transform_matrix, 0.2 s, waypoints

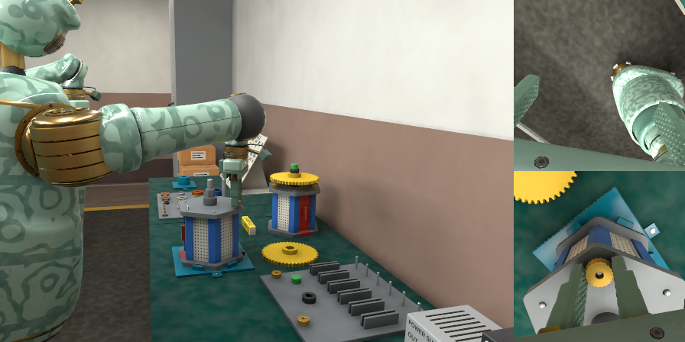R 592 -80 182, 0 -1 -100, -85 -53 0, 25. L 382 399 323, 0 1 -100, 0 -100 -1, 110. Base. Camera -184 -834 487, 74 65 -20, 66 -75 1
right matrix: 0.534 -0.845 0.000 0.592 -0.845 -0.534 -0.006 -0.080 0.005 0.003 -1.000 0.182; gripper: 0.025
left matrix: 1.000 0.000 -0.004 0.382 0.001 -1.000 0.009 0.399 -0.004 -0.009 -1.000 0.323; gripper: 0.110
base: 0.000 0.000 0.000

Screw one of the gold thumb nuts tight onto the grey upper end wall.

right matrix: 0.208 -0.978 0.004 0.592 -0.978 -0.208 -0.003 -0.080 0.004 -0.003 -1.000 0.182; gripper: 0.000
left matrix: 1.000 0.000 -0.004 0.382 0.001 -1.000 0.009 0.399 -0.004 -0.009 -1.000 0.322
